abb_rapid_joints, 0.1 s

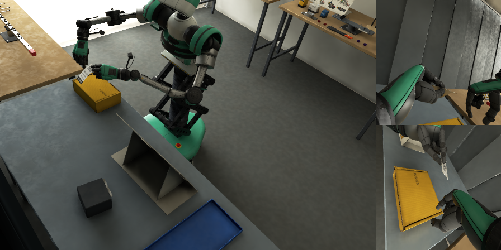R joints 62 54 -42 97 79 -73 -13, 560 -223 954, 0 1 -100, 72 70 0, 14, tips 15 26 125, 15 67 126, 7 43 75, -10 40 66, -21 39 60. L joints 47 26 -51 102 -7 -19 99, 594 -82 1027, 37 -86 -34, -80 -12 -59, 0, tips 18 -39 124, 24 -47 125, 6 -45 63, -10 -43 56, -22 -42 51. Torso joints 230. Base. Camera 1292 1199 2059, -55 -46 -70, -72 68 12
T_ROB_R: MoveAbsJ [61.5,54.2,-41.7,97.5,79.4,-72.5,-12.6], vmax, fine, tool0;
T_ROB_R: g_MoveTo 14.5;
T_ROB_R: Set_thumb [15.1,26.0,124.7];
T_ROB_R: Set_index [15.1,67.4,125.7];
T_ROB_R: Set_middle [6.6,43.5,74.5];
T_ROB_R: Set_ring [-9.8,40.1,66.4];
T_ROB_R: Set_little [-21.3,38.8,59.8];
T_ROB_L: MoveAbsJ [47.4,25.8,-50.9,102.3,-7.0,-19.2,98.8], vmax, fine, tool0;
T_ROB_L: g_MoveTo 0.0;
T_ROB_L: Set_thumb [17.6,-38.7,123.6];
T_ROB_L: Set_index [24.1,-46.8,124.6];
T_ROB_L: Set_middle [6.4,-44.8,62.6];
T_ROB_L: Set_ring [-9.8,-43.1,56.3];
T_ROB_L: Set_little [-22.1,-42.1,51.1];
Set_torso [229.5];
Set_base [0.0,0.0,0.0];

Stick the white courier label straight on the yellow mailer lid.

T_ROB_R: MoveAbsJ [64.1,48.8,-43.1,88.5,78.4,-72.7,-17.7], vmax, fine, tool0;
T_ROB_R: g_MoveTo 14.4;
T_ROB_R: Set_thumb [14.8,25.6,124.4];
T_ROB_R: Set_index [14.5,67.5,125.2];
T_ROB_R: Set_middle [6.5,43.4,74.7];
T_ROB_R: Set_little [-21.4,38.8,59.5];
T_ROB_L: MoveAbsJ [35.9,19.4,-46.8,103.6,-16.4,-17.5,97.9], vmax, fine, tool0;
T_ROB_L: Set_thumb [19.2,-51.0,119.3];
T_ROB_L: Set_index [19.6,-33.1,117.7];
T_ROB_L: Set_middle [6.3,-44.8,63.1];
T_ROB_L: Set_ring [-9.8,-42.8,56.6];
T_ROB_L: Set_little [-21.0,-41.9,51.3];
